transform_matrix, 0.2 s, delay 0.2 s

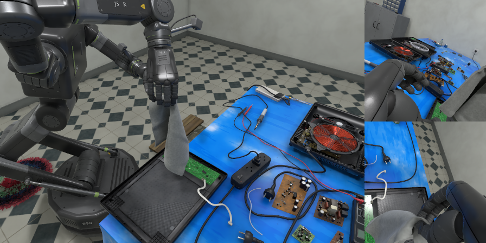R 448 -374 308, -2 8 -100, 9 -99 -9, 1, tips 16 42 122, 21 58 125, 4 56 125, -12 52 122, -28 55 109. L 421 -183 219, 15 -89 -42, -97 -5 -23, 56, tips 15 -12 124, 21 -82 126, 4 -83 125, -12 -83 122, -28 -84 109. Camera 428 -914 667, 8 77 -63, 99 -10 0
right matrix: 0.996 0.087 -0.015 0.448 0.088 -0.993 0.084 -0.374 -0.008 -0.085 -0.996 0.308; gripper: 0.001; thumb: 0.016 0.042 0.122; index: 0.021 0.058 0.125; middle: 0.004 0.056 0.125; ring: -0.012 0.052 0.122; little: -0.028 0.055 0.109
left matrix: -0.184 -0.971 0.151 0.421 -0.444 -0.055 -0.894 -0.183 0.877 -0.232 -0.421 0.219; gripper: 0.056; thumb: 0.015 -0.012 0.124; index: 0.021 -0.082 0.126; middle: 0.004 -0.083 0.125; ring: -0.012 -0.083 0.122; little: -0.028 -0.084 0.109

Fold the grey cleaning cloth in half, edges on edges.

right matrix: 0.996 0.087 -0.015 0.448 0.088 -0.993 0.084 -0.374 -0.008 -0.085 -0.996 0.309; gripper: 0.000; thumb: 0.016 0.051 0.118; index: 0.020 0.049 0.122; middle: 0.004 0.053 0.124
left matrix: -0.127 -0.991 -0.028 0.442 -0.402 0.077 -0.913 -0.202 0.907 -0.105 -0.408 0.205; gripper: 0.045; thumb: 0.015 -0.017 0.124; index: 0.021 -0.077 0.126; middle: 0.004 -0.078 0.125; ring: -0.012 -0.078 0.122; little: -0.028 -0.080 0.109
